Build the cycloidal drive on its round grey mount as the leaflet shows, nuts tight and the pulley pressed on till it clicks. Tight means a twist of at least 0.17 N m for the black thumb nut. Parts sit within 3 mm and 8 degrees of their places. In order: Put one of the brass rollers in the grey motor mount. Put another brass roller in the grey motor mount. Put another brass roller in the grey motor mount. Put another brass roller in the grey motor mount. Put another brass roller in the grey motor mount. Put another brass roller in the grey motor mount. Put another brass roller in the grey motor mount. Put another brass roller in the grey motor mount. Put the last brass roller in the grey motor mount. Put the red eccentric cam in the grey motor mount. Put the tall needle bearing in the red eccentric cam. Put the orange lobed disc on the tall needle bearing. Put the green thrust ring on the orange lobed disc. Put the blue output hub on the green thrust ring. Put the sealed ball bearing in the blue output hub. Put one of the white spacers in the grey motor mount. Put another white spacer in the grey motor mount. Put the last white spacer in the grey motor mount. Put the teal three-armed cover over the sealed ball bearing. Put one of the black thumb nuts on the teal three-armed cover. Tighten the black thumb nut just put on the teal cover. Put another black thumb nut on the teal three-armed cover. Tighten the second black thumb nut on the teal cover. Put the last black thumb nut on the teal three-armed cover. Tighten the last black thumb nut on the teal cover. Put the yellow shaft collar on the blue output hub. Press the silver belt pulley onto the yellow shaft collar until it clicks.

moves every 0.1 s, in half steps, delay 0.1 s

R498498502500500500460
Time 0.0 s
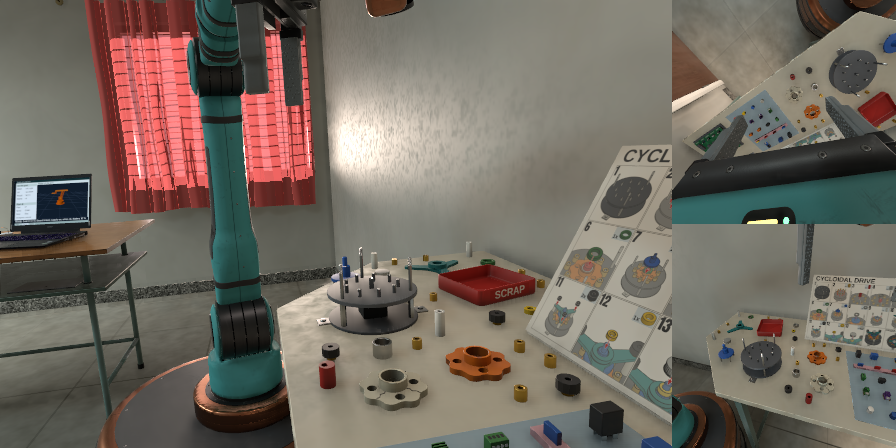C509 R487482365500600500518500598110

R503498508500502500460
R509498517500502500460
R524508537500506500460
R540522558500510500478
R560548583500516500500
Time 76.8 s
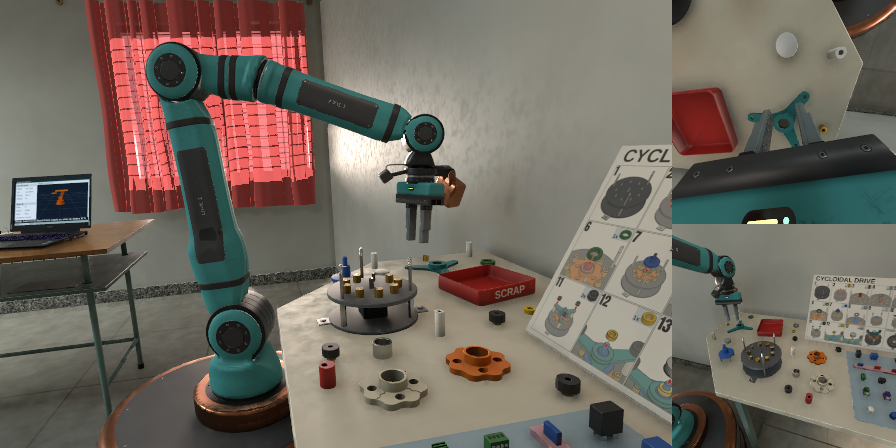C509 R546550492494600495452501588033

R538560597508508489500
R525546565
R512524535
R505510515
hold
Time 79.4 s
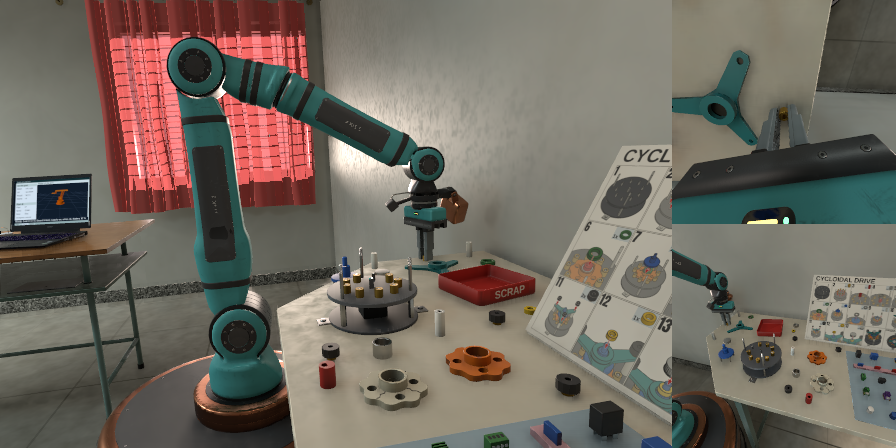C509 R552566509500600500456500590012

R495470495
R489440480500502498500
R479416461500504500500
R465410433500508500500
R450420409500510500500
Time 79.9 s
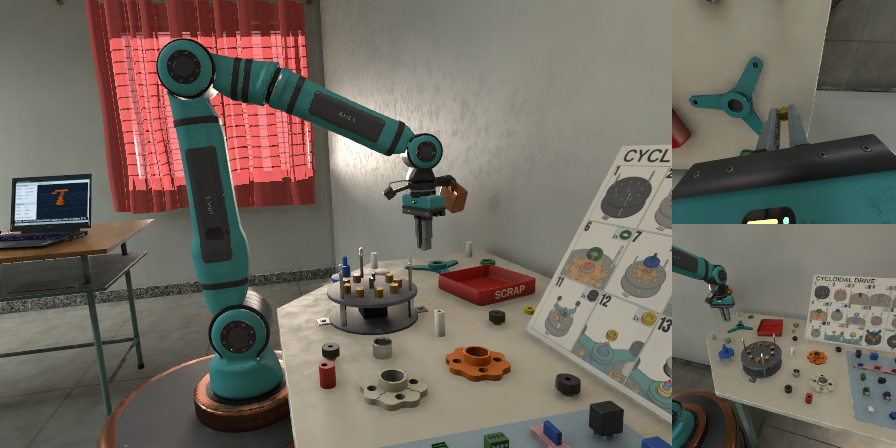C509 R549554503501600501458500591012

R438448384500514500500
R430470370498516500500
R426488360498520500500
R424496359496522503500
R424500357496524503500
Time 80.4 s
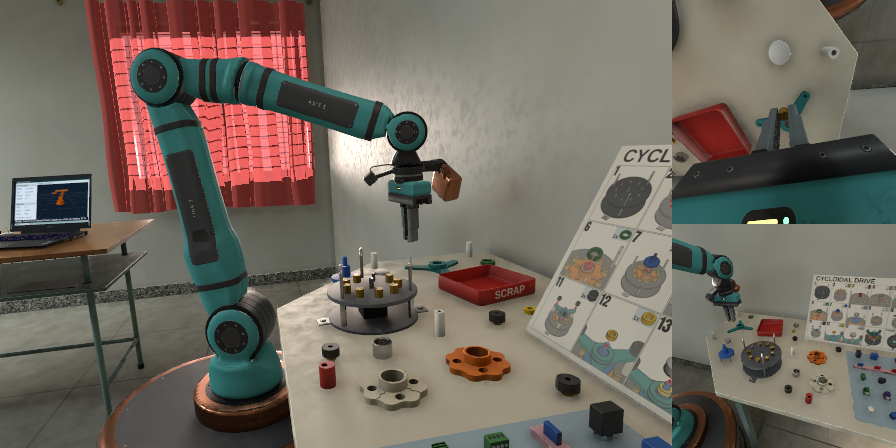C509 R536547477501600502469499595012

R424500357496524503500
R424500357496522501500
R424500359496520501500
R430500370496516501500
R438500384498514502500
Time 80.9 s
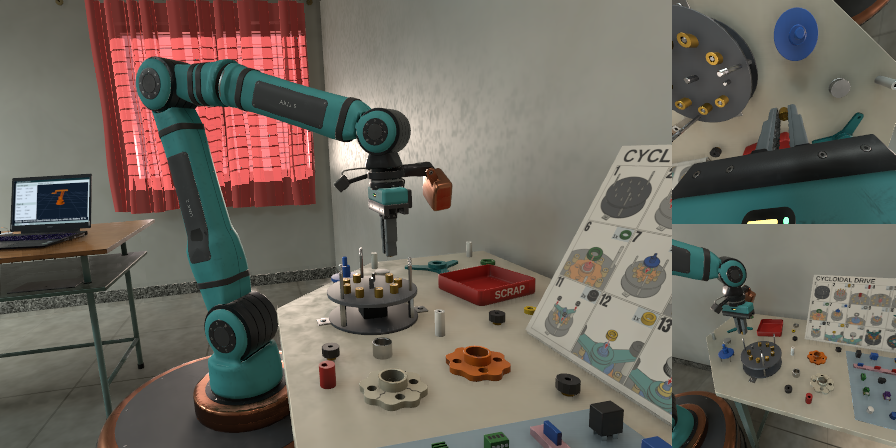C509 R521547448501600501484499599012

R453500410498510502500
R465500435
R477502461
R487504482498502500500
R495504495
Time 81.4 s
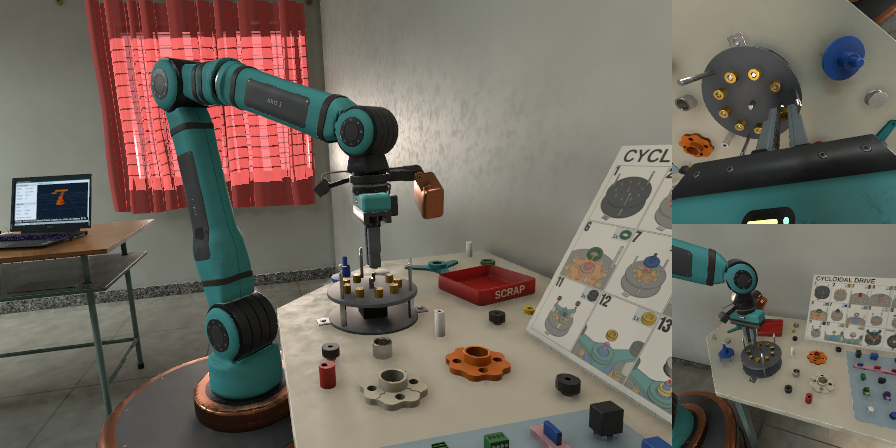C509 R514548435500600500489500599012

hold
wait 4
R498500500
R498504500
R498508500
R500508500
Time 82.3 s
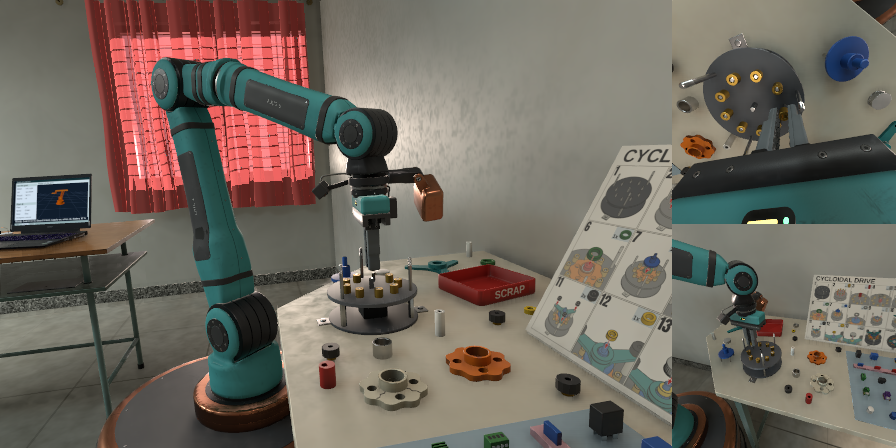C509 R514549434500600500489500599012

R500508500
R500504502
R500502502
R500504500
R500506498
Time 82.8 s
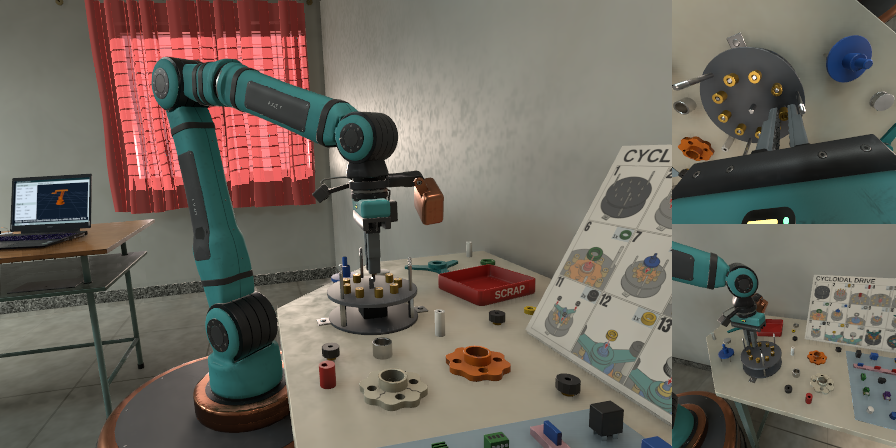C509 R514550435500600500489500599012

R500508498
R498510500
R498512500
R498512500
R498508500
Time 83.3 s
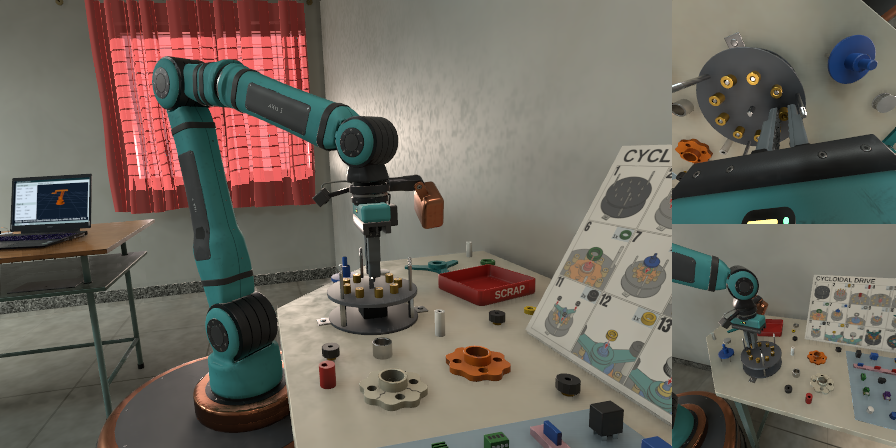C509 R514552435500600500489500599012

hold
hold
R500498500500500500510
R500500500500500500508
hold
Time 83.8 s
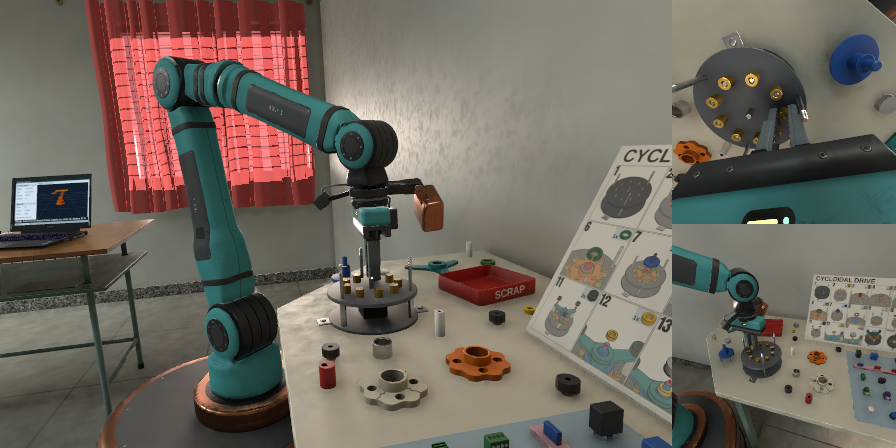C509 R514553434500600500489500599022

R498498500
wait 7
R498498502
hold
hold
hold
R498486502
R498470500
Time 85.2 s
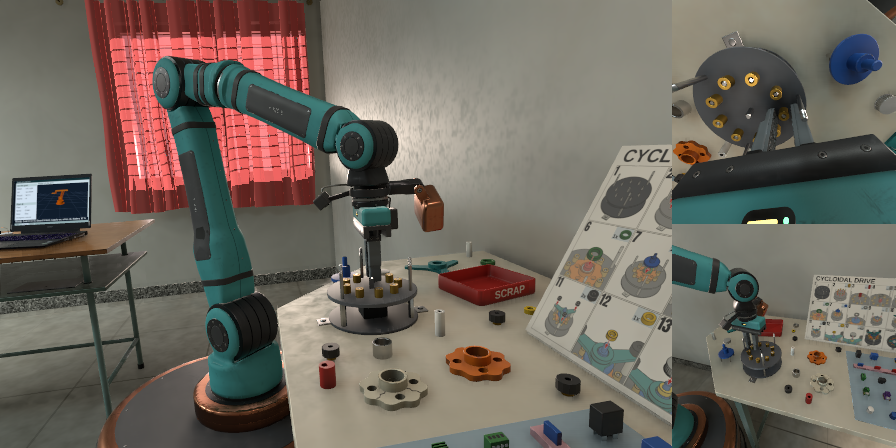C509 R514553435500600500489500599020

R498448488
R495436472
R491444443500502500500
R484462414500502500519
R472482381500504500500
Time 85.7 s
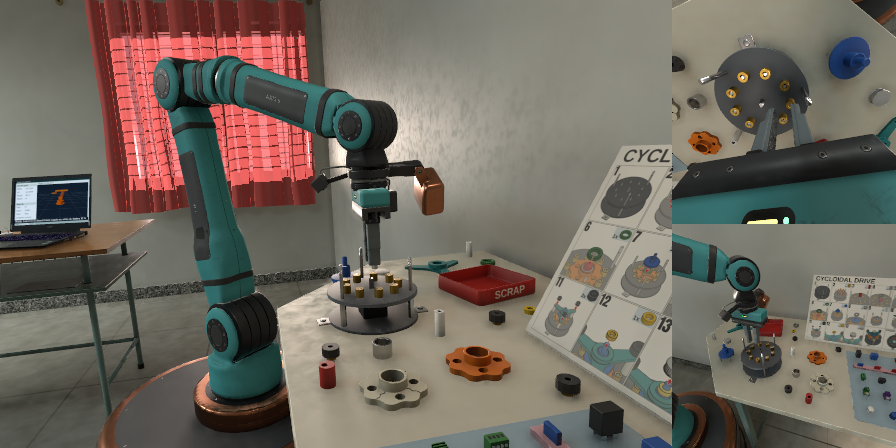C509 R513543429501600500490500599020

R462494358500504500500
R450500346498506500500
R444506343498506502500
R437520342498506502500
R436540346
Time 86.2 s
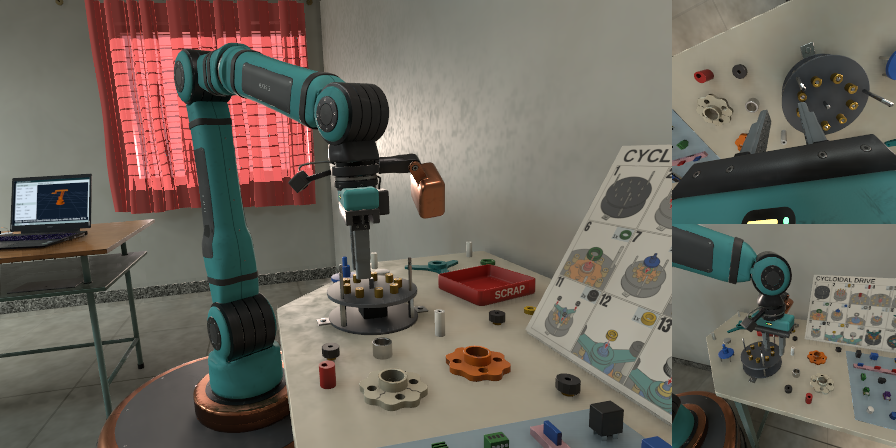C509 R505543399501600501493499600039

R441560362498504500500
R450572383
R466564414
R476548443496502503500
R487526470
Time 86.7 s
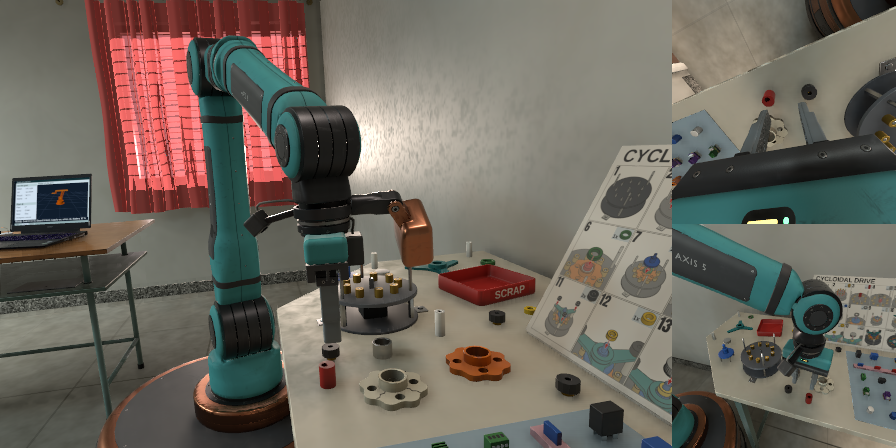C509 R495555374501600501496499600039

hold
hold
hold
hold
R500504502
R500510500
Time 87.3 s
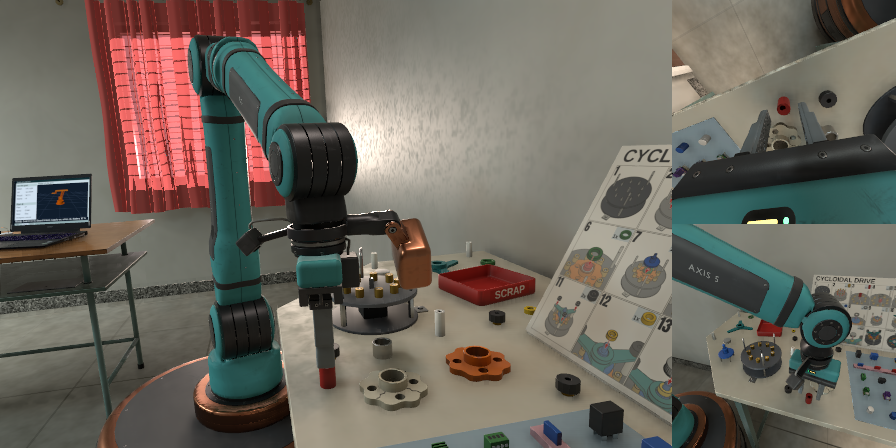C509 R494557371500600500496500600039

R500524500
R500532500
R498532502
R498522502
R498510502
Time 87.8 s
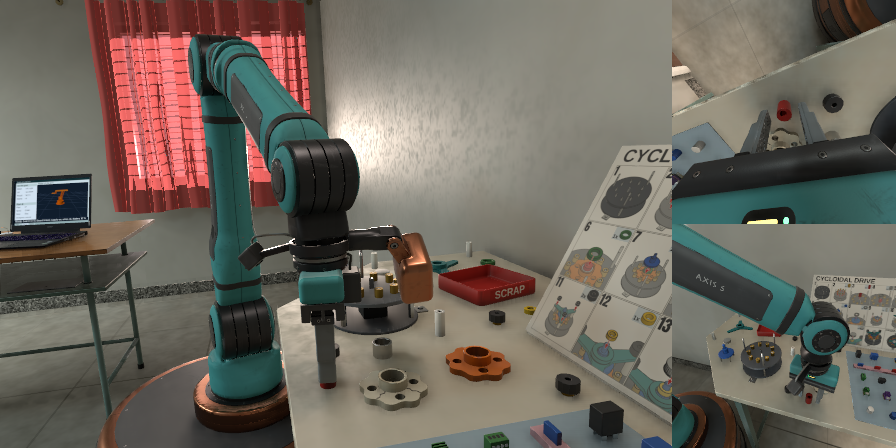C509 R494563371500600500496500600039

hold
hold
R498498502500500500460
hold
hold
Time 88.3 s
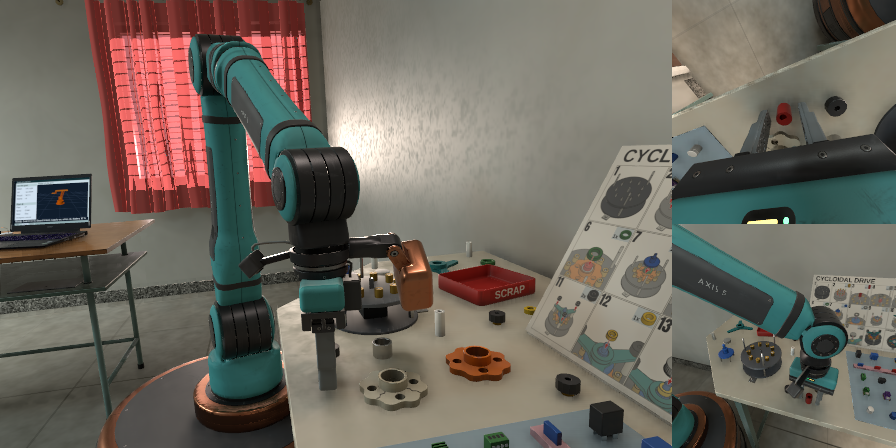C509 R494564371500600500496500600023

hold
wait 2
R500486502
R501468506500504500500
R503438516500516500500
R507410531500530500500
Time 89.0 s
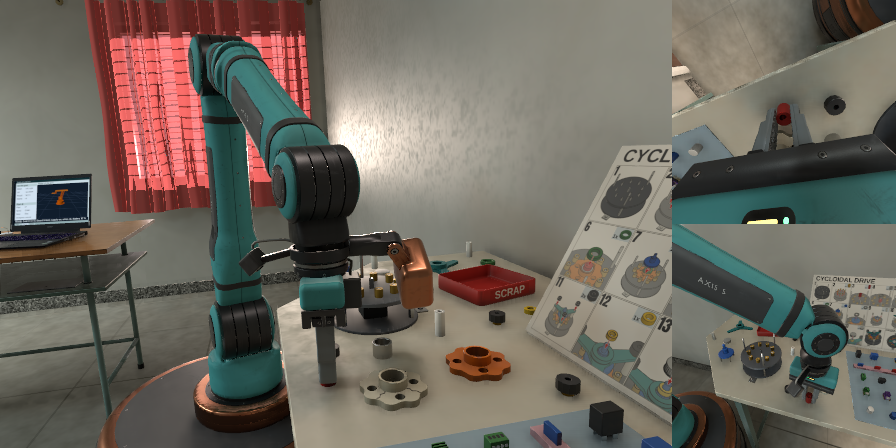C509 R495562371500600500498500600019

R516390550500552498500
R524386569500570498500
R531402590500586500500
R536426608500594500500
R540456619500598500500
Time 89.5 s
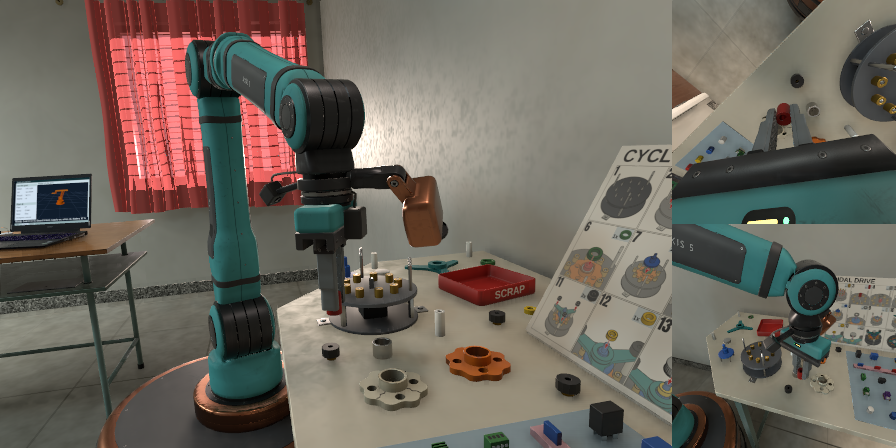C509 R499541383500600500541500591019

R541478625500600498500
R541492625500600498500
R541498623502600498500
R537502612502598498500
R532510598502592500500
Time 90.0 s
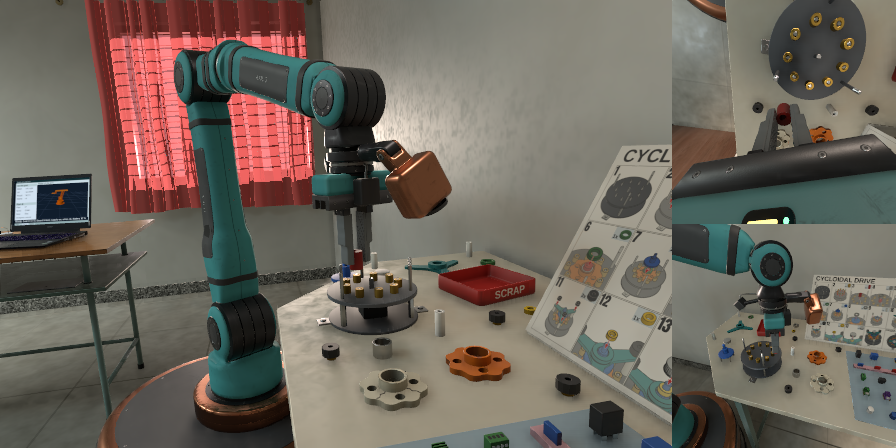C509 R508537409500600499591500541019

R525528577500576500500
R520542558500558500500
R512546535500538500500
R505538519
R501524508
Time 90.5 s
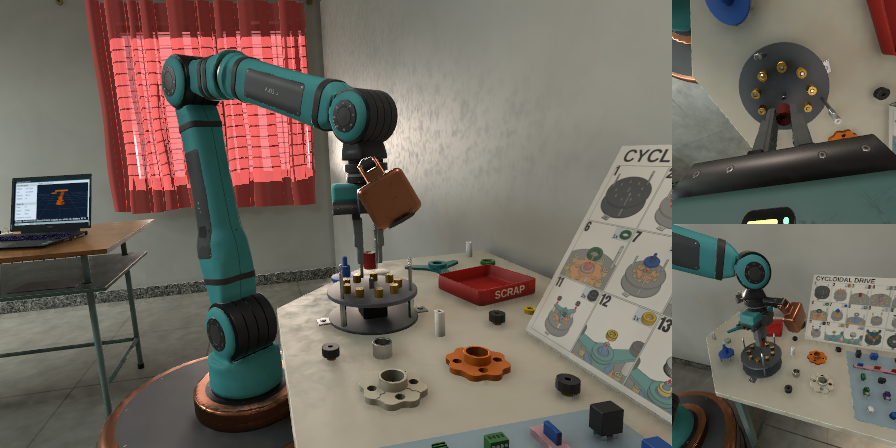C509 R512544422499600499600501495019

R498510502500502498500
hold
hold
hold
R498498500500502500500
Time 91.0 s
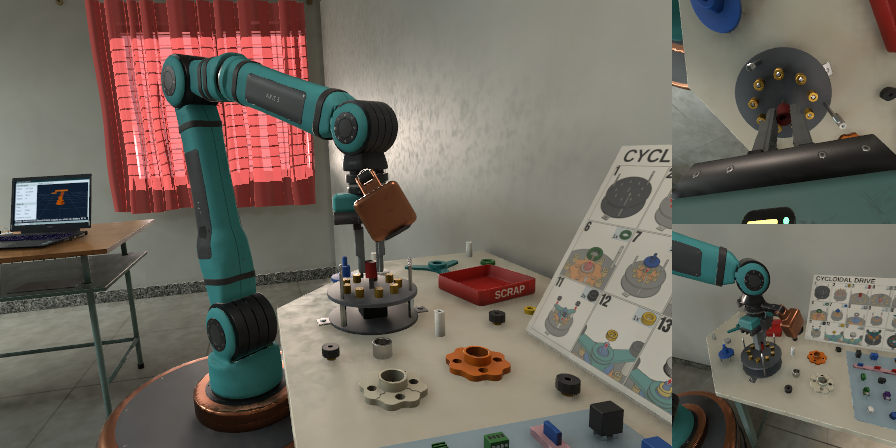C509 R512546423500600499600500493019

R498502500500508500500
R498506500500514500500
R500508502500514500500
R500508502
R500506500
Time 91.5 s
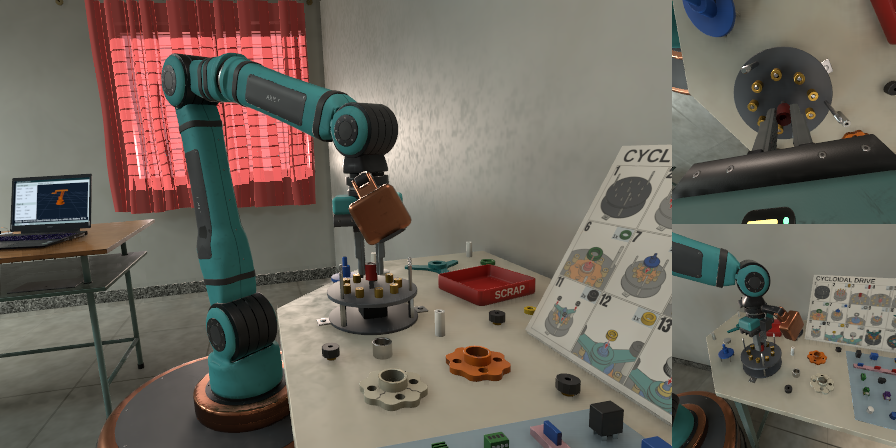C509 R513548423500600500599500486019

R500504498
R498502498
R496502499
R496504501
R498508502
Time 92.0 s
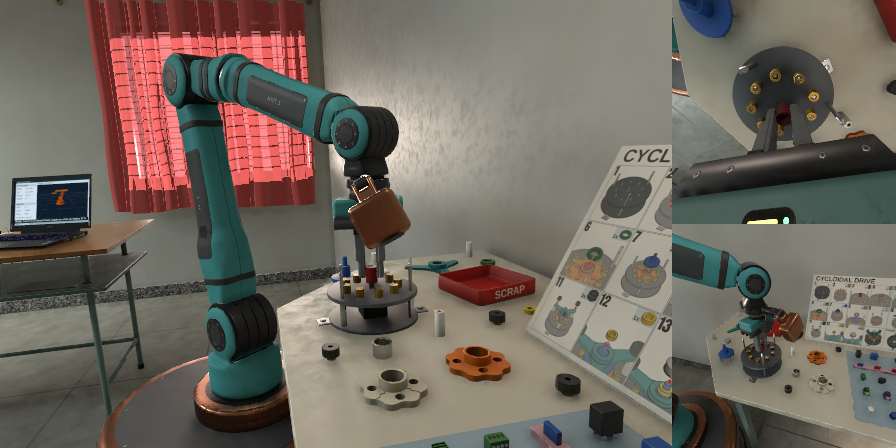C509 R512549423500600500599500486019

R500510502
R500510502
R498508500
R498508500
hold
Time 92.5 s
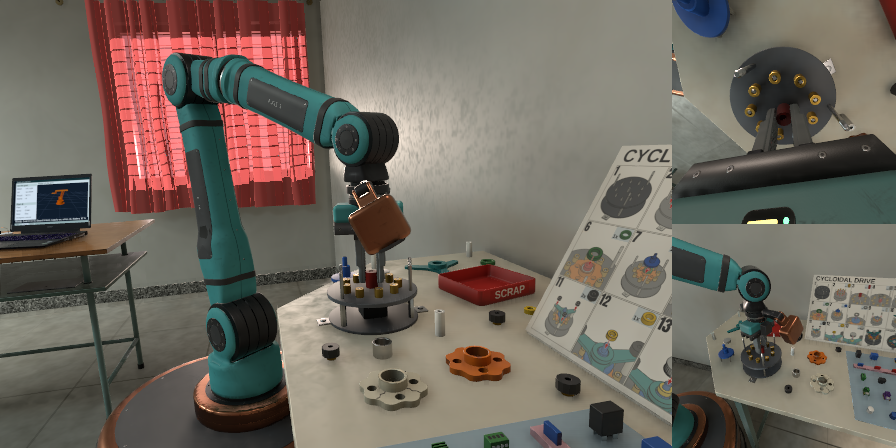C509 R512551423500600500599500486019

hold
hold
R498498502500500500510
R498498502500500500507
hold
hold
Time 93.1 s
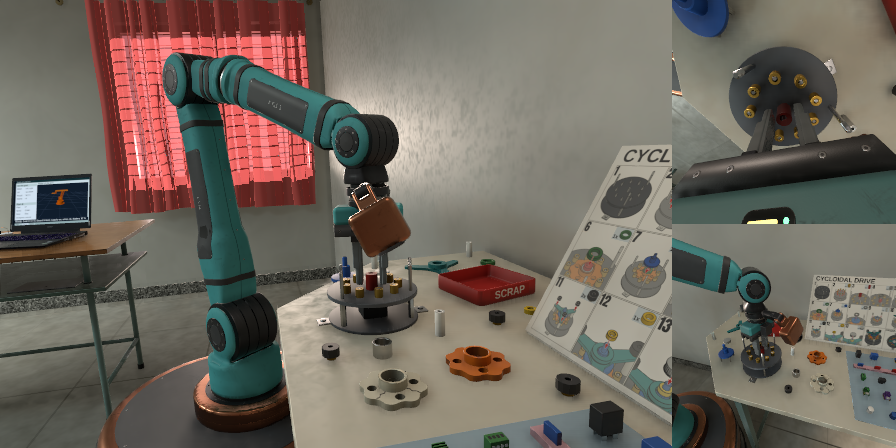C509 R512552423500600500599500486025

hold
hold
R498486500
R498472500
R499454494
R499448484500500500520
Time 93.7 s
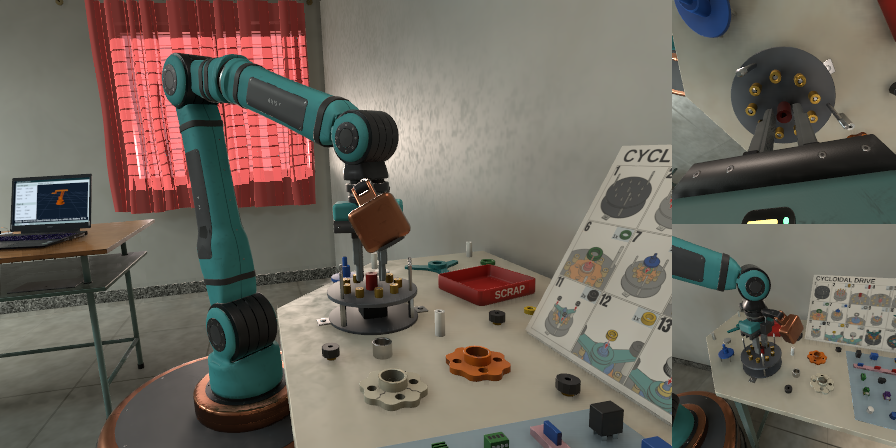C509 R512548423500600500599500486026

R499462460
R499484431
R499516397
R499540372
R499564368
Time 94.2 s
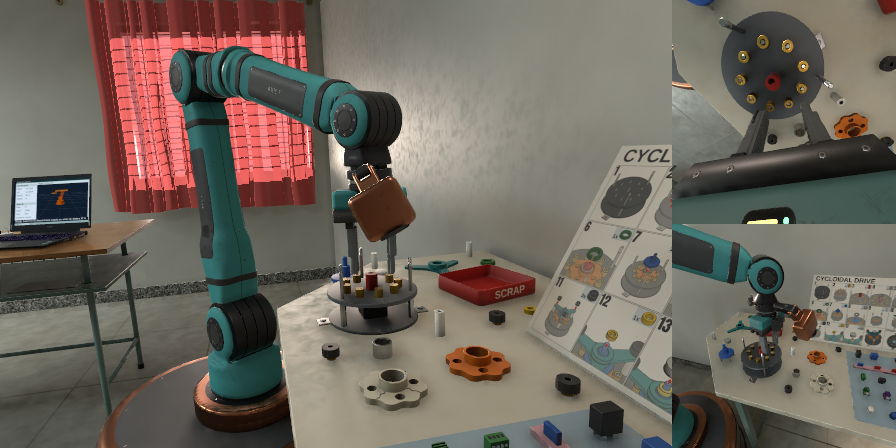C509 R513546407500600500599500486046

R498574379
R497566409
R498548439
R499526470
hold
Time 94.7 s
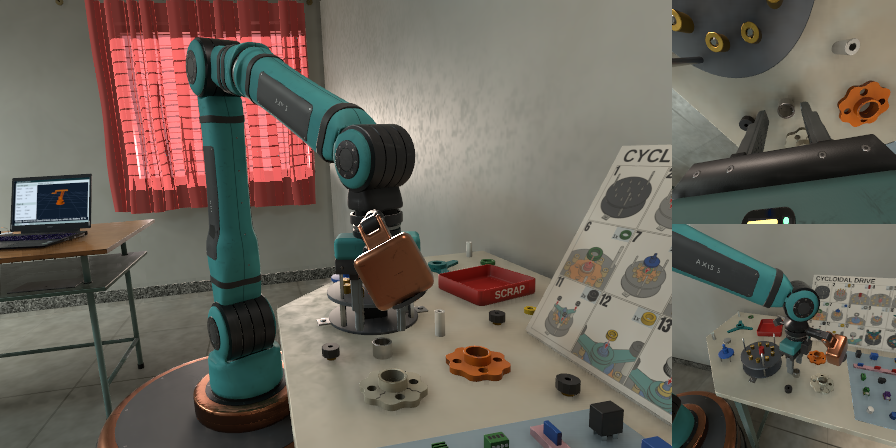C509 R513559389500600500599500486046

hold
hold
R498502502
R498510500
R498520500
R500528500
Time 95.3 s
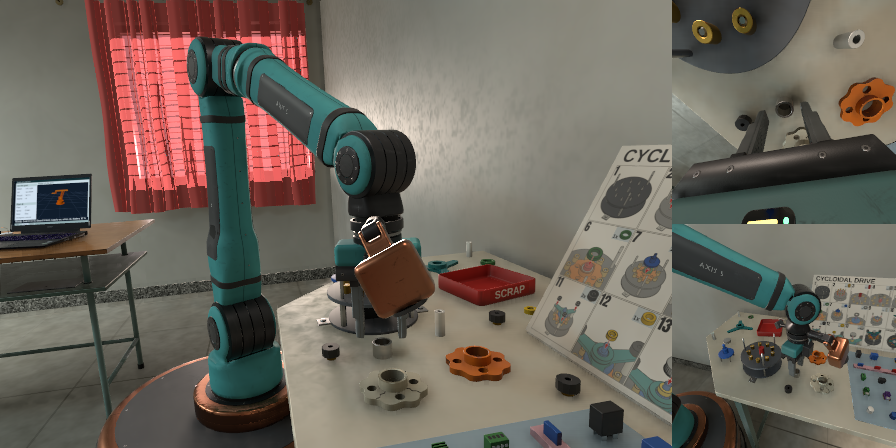C509 R513560388500600500599500486046

R500526502
R498520502
R498510502
hold
hold
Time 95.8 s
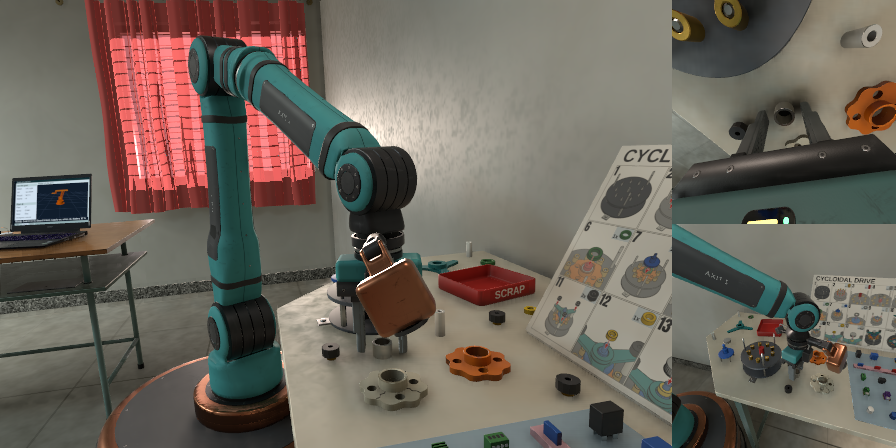C509 R513565388500600500599500486046

R498498502500500500460
R498498502500500500460
R498498502500500500460
hold
hold
